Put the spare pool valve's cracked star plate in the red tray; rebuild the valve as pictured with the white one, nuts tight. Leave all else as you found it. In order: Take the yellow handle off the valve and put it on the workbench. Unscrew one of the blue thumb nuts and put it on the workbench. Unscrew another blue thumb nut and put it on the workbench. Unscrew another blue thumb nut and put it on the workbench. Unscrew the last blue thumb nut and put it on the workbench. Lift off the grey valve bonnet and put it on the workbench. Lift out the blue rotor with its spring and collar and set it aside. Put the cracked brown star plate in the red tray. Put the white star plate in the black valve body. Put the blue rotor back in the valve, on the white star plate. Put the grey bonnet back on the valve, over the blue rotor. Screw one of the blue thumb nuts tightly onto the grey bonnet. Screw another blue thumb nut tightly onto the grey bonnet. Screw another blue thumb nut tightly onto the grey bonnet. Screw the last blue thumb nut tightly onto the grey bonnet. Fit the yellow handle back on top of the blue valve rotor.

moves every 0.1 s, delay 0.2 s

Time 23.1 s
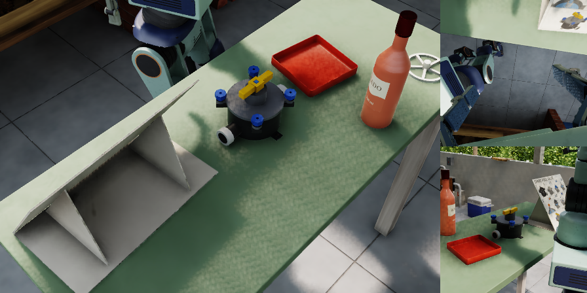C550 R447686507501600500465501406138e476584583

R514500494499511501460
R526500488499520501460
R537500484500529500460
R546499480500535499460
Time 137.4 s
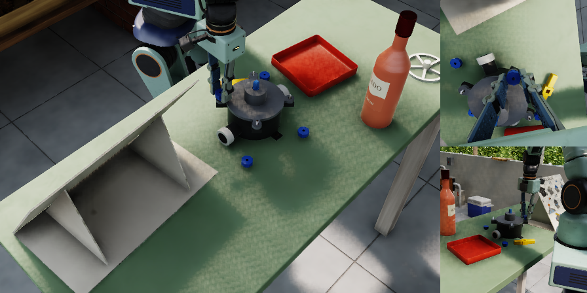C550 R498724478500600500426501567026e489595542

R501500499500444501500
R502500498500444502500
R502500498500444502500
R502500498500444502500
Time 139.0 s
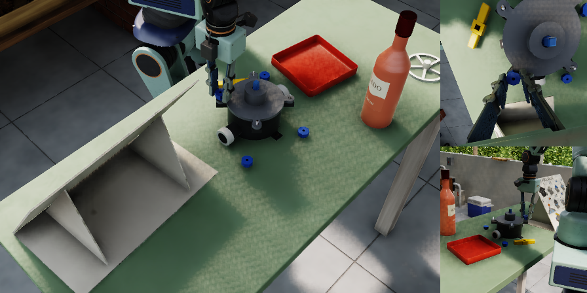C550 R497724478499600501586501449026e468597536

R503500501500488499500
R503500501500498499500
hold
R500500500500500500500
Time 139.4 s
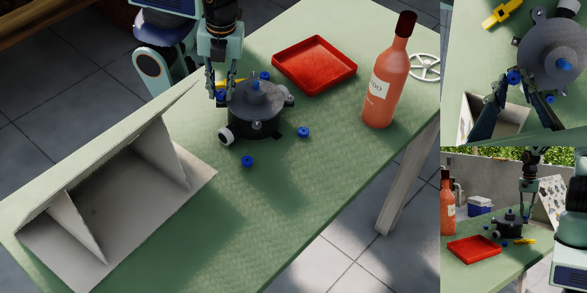C550 R497724478499600500599501487026e464598535

hold
hold
hold
R502500501500504499510
R503500501500511499500
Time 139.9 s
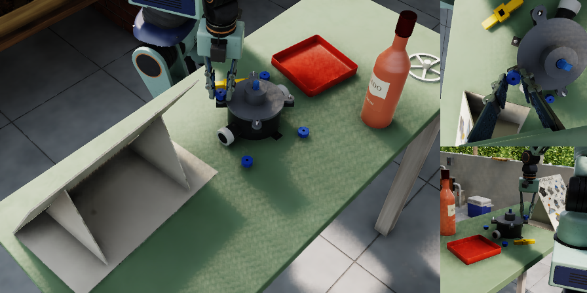C550 R497724478499600500599501487026e464598535

R503500501500529499500
R503500501500546499500
R501499500500554499500
R499500500500556500500
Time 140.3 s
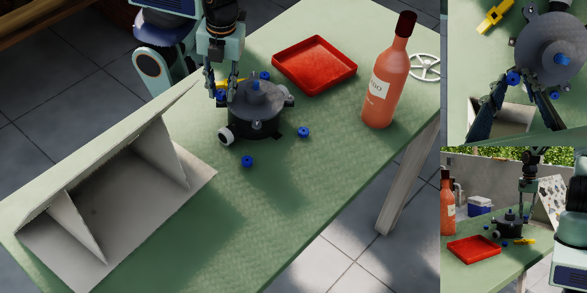C550 R498724478500600500594500466035e465597536

R499500500500556500500
R500500500500557500500
R500500500500557500500
R500500500500555500500
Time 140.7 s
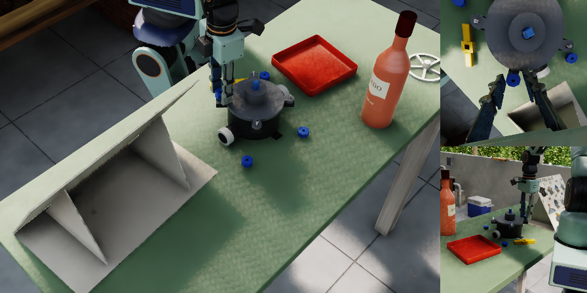C550 R498724478500600500541500409036e472596538

R500500500500556500500e509499503
R500500500500555500500
R499500500499556499500
R500500500499555500500
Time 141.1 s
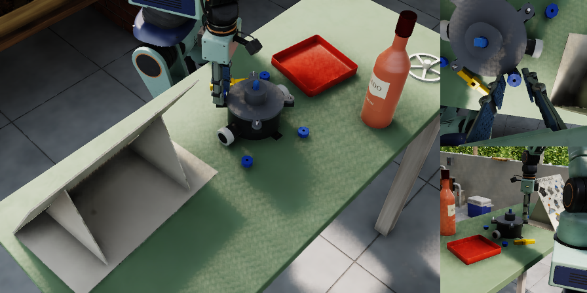C550 R498724478500600500459500409036e477595539

R500500500500556500500
R500500499500557499500
R500500500500555499500
R500500501500555500500
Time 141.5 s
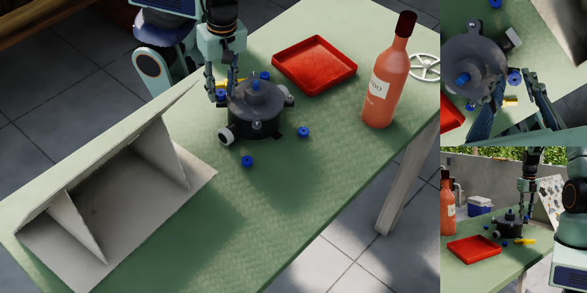C550 R498724478500600500405500470036e483595540

R500500500500556500500
R500500500500555500500e509500501
R499500500500556500500
R499500500499555500500
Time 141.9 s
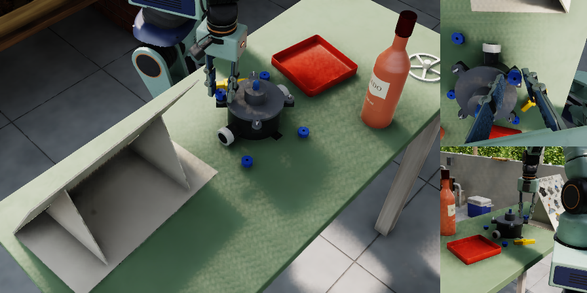C550 R498724478500600500413500550036e488595541

R500500500499556500500
R500500501499555499500
R500500500499555499500
R500500500500555500500
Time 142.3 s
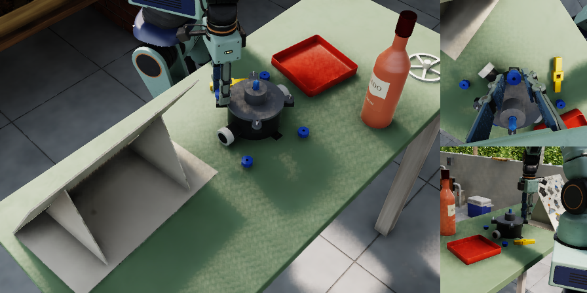C550 R498724478500600500480500598036e493595542

R500500500500556500500e512503501
R500500500500551500483
R499500500500530500500
R500500500500502500500
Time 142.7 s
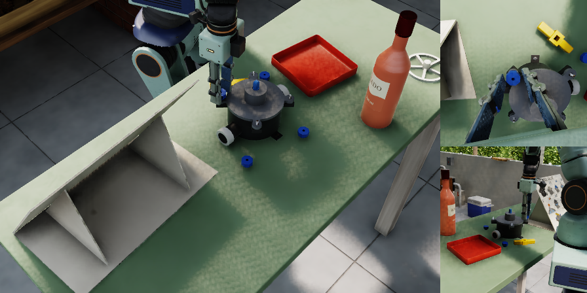C550 R498724478500600500558500581036e498596543

R500500500500475500500
R501500500500455500500
R501500500500447500492
R501500500500446500500
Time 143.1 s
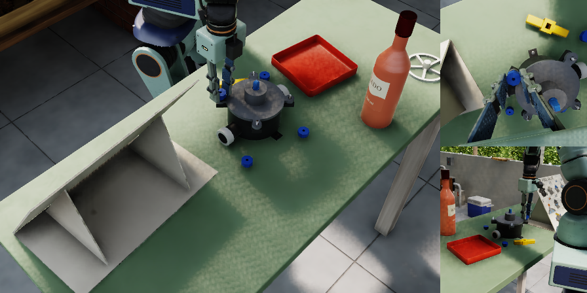C550 R498724478500600500566500575026e499596543

R501500500500445501500
R501500500500445501500
R501500500501445501500
R501500499501446500500
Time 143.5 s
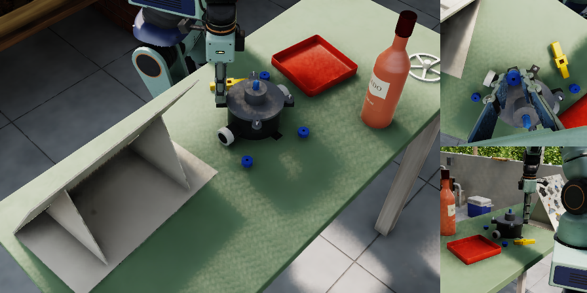C550 R498724478500600500493500600026e493595543

R501500499500446500500
R501500499501445501500
R501500499501445501500e486500496
R501500499501445501500
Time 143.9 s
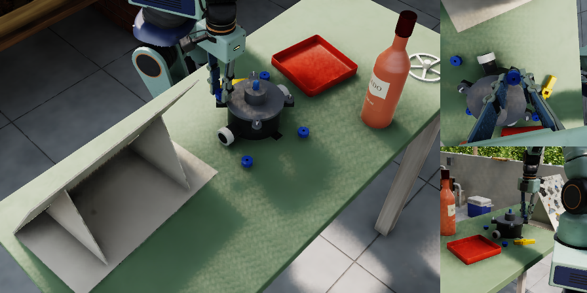C550 R498724478500600499423501564025e489594542

R502500499501445501500
R502500499501446501500
R502500499500446501500
R502500499500446501500
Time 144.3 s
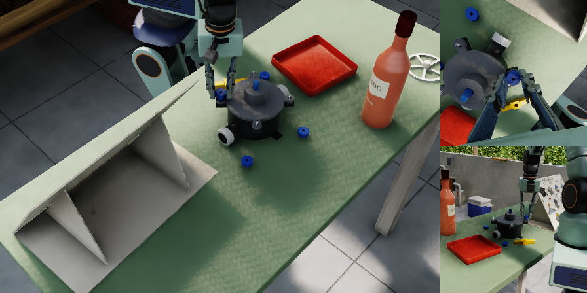C550 R497724478501600500401501487025e483594541

R503500499500446502500
R503500499500445502500
R503500499499446501500
R503500500499446501500
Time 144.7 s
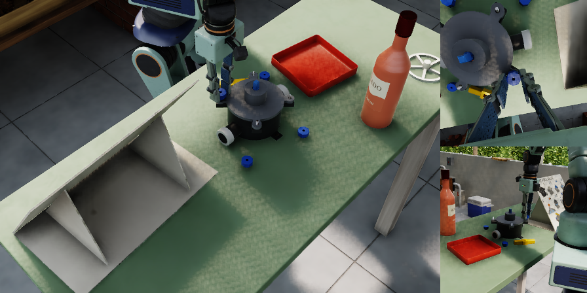C550 R497724478501600500441501419025e478595539

R503500500499446501500
R503499500499446500500e486501498
R503499500499446500500
R503498500499446500500
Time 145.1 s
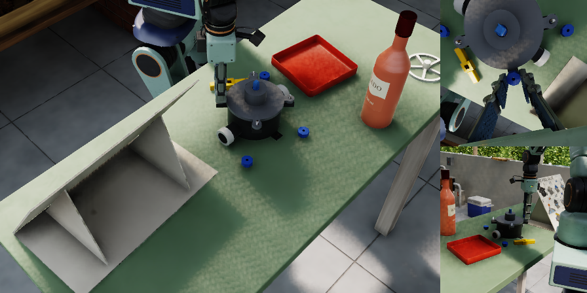C550 R497724478500600501518501402025e474595538

R503498500499446500500
R503499500500445499500
R502500500501446499500
R502499500500450499500
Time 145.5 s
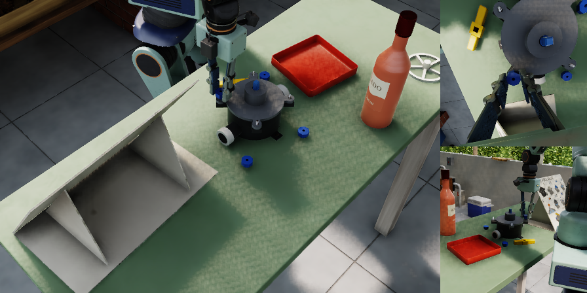C550 R497723478499600500583501445025e468596537

R502499500500468499500
hold
hold
hold
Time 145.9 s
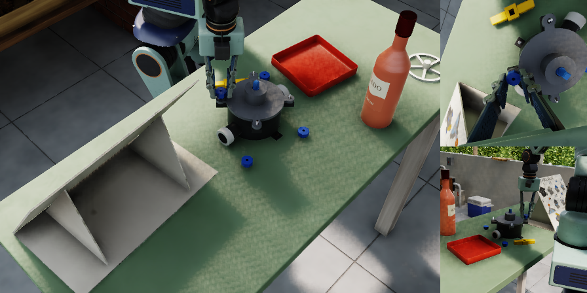C550 R497723478500600500600500509025e463597536

R502495500
R502490500500503500500
R498491502500516500500
R493494505500530500500e503494510
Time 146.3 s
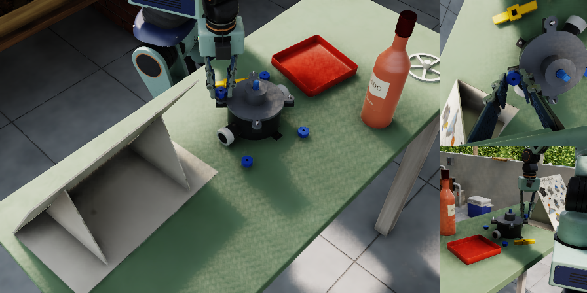C550 R498722478500600500599500511025e462597536

R490498507500539499500
R488500507500544499500
R488502507500547500500
R487503508501546500500
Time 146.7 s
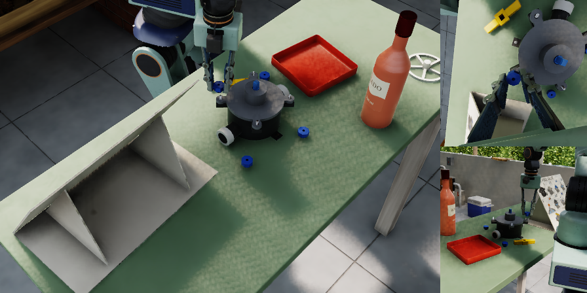C550 R495719480500600500596500473025e464595541

R488504507500546500500
R488504507500546500500
R488505507500547500500
R488506507500547500500
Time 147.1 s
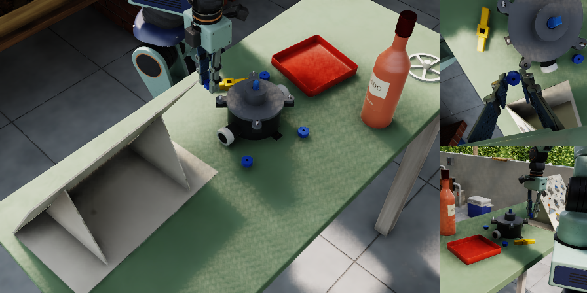C550 R490721483500600500556500417025e468592544

R490508507500546500500
R491509506501546500500
R492511504500546500500
R494515503500543500500
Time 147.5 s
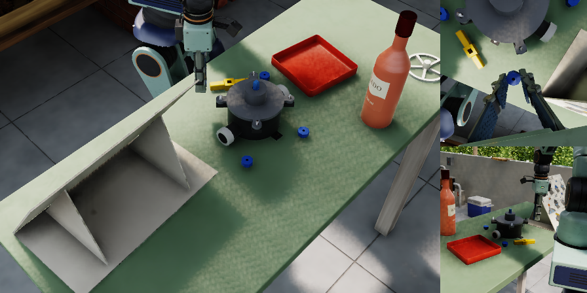C550 R485723486500600500489500401025e471591546

R497527503500528500500e500509482
R500538501500512500500
R500536500
R500528500
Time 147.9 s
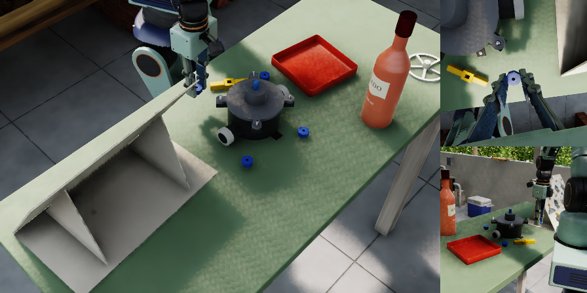C550 R483731487500600500436500423025e472593542

R500518500
R500510500499500500514
hold
hold
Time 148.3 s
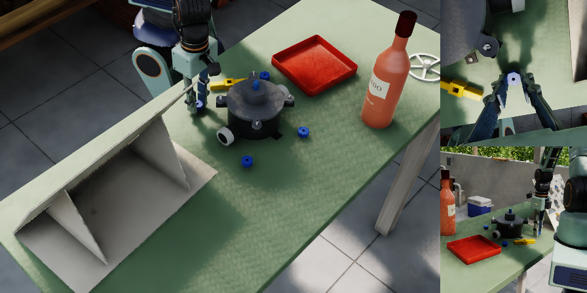C550 R483744487500600500435500424025e473599532

hold
hold
R500501500
hold
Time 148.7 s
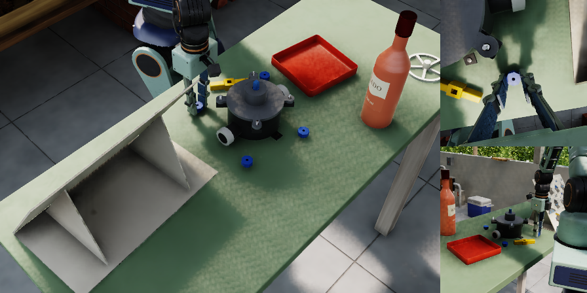C550 R483744487500600499434500424029e473599531

hold
R500495500
R500487500500500500531
R501476500
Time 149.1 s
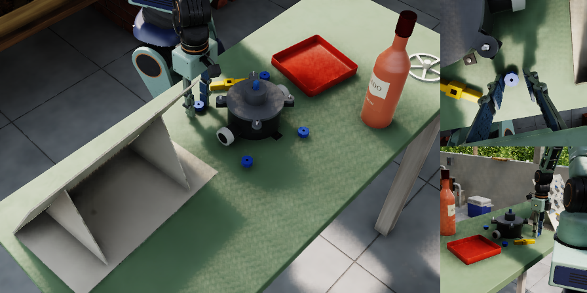C550 R483745487500600500435500424039e473600531

R504468499
R512461496500501500500
R520458494501502500500
R529459492501502500500
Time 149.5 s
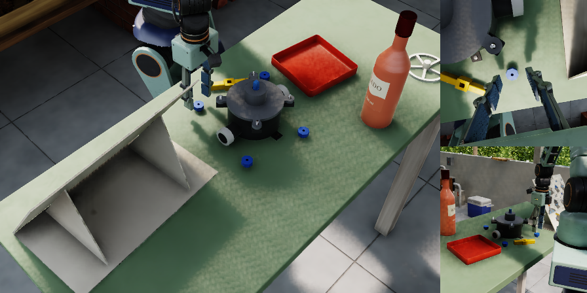C550 R483735487500600499435499424057e473595539

R535464491500502500500
R540469490500502500500
R543473489
R543478489500501499500
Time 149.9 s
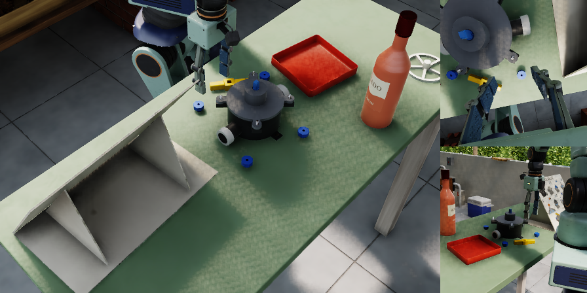C550 R495718484500600500433499426070e477591548

R541484489500502499500
R533494492
R523503494
R511509497
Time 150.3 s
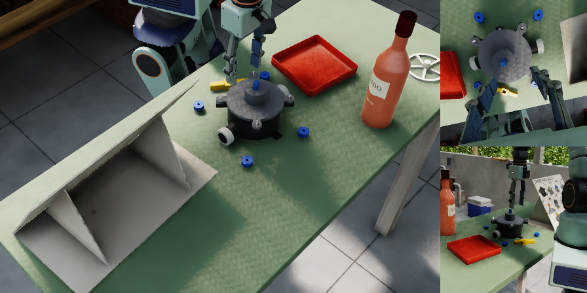C550 R513708480500600500431500428070e482591547

R502510499
R499507500
hold
R500500500
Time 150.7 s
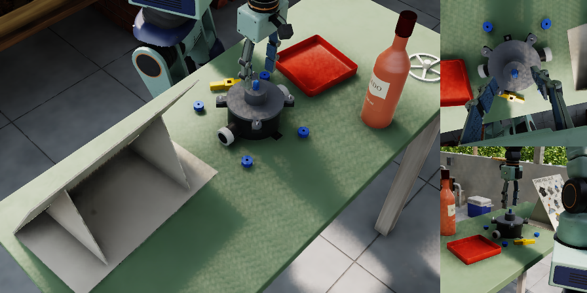C550 R519711478500600500431500428070e484593543

hold
R500501500
R500505500
R499511501
R499520501e499506489
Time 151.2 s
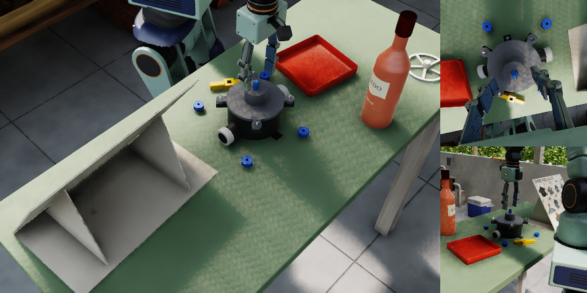C550 R519711478500600500431500428070e484593543

R499526501
R499524501
R499515500
R499507500
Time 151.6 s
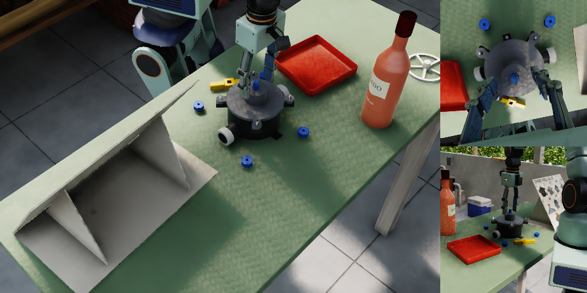C550 R518719479500600500430500428070e484595539

hold
hold
R500500500500500500472
hold
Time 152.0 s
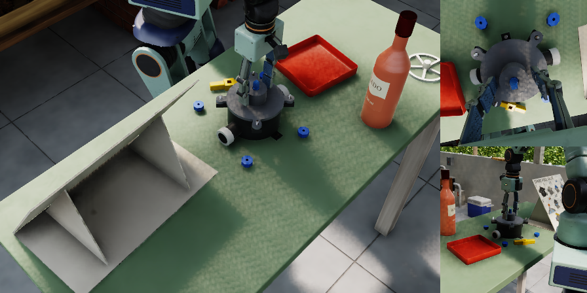C550 R518723479500600500430500428070e485597537

hold
hold
hold
hold
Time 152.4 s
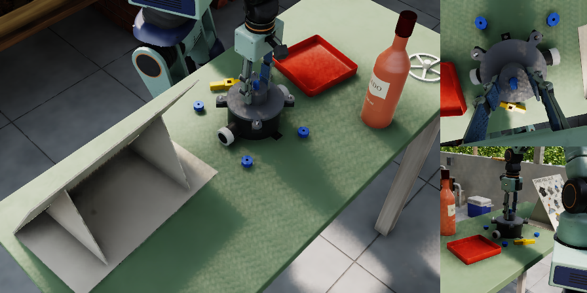C550 R518723479500600500430500428052e485597537

hold
hold
hold
hold
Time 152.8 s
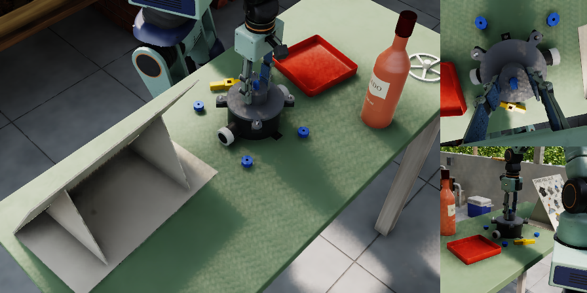C550 R518723479500600500430500428052e485597537

R500494500
R500487500
R500479500
R500474500
R500472499
R500473500
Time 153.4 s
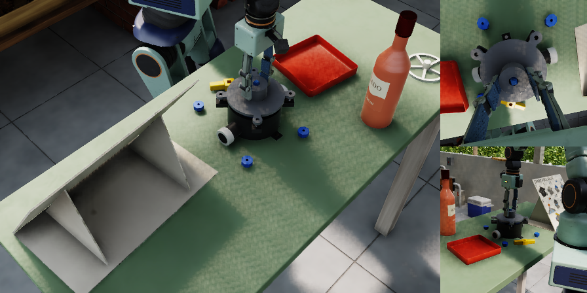C550 R518719479500600500431500428052e484595540

R501473499
R503475496
R507480486
R513487474
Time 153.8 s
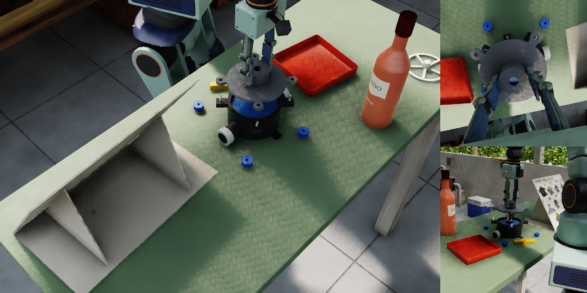C550 R518707479500600500431500428052e483592545

R519498463
R523507456500501500500
R524515454
R523520454
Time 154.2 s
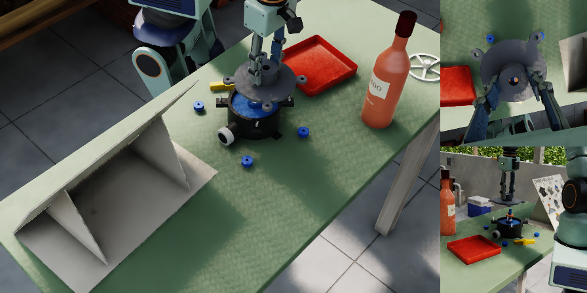C550 R523701469500600500431500428052e485596539

R522525458
R521529461e514538464
R519535463
R516540467
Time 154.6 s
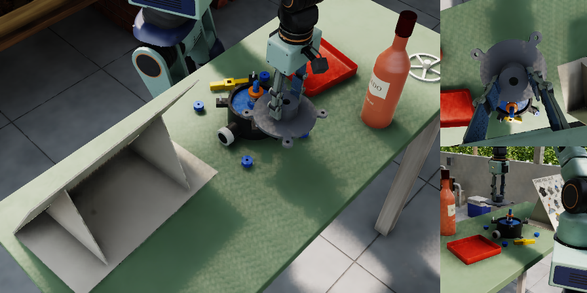C550 R534709450500600501430501429052e493610521

R513544475
R509545483
R505541490
R502532496
